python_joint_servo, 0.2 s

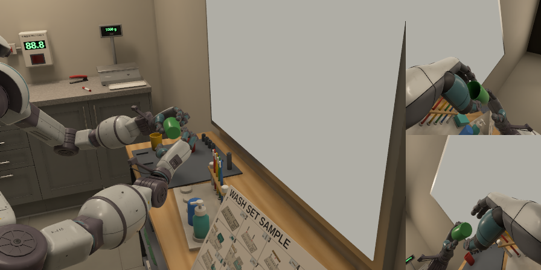R joints 83 56 -77 112 67 22 69, 689 -25 280, 0 100 0, 91 0 41, 78, tips 21 8 154, 34 107 155, 9 107 154. L joints 46 42 -20 110 130 -26 -7, 698 108 289, 0 -100 -4, -90 2 -43, 52, tips 21 -20 153, 34 -92 154, 9 -93 154. Torso joints 438. Base. Camera 613 -1239 762, 14 92 -36, 98 -17 -5
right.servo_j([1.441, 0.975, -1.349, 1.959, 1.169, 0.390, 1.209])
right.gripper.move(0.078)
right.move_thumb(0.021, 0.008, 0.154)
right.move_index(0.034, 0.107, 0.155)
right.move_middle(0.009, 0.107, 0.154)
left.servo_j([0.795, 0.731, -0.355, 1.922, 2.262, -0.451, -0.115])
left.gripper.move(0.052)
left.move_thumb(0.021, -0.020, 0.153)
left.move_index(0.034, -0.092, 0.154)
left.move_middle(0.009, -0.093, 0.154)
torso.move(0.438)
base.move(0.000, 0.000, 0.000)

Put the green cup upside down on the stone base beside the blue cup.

right.servo_j([1.441, 0.974, -1.349, 1.959, 1.170, 0.389, 1.209])
right.gripper.move(0.079)
right.move_thumb(0.022, 0.008, 0.154)
left.servo_j([0.780, 0.685, -0.351, 1.922, 2.273, -0.441, -0.139])
left.gripper.move(0.038)
left.move_thumb(0.023, -0.034, 0.151)
left.move_index(0.033, -0.085, 0.153)
left.move_middle(0.009, -0.086, 0.153)
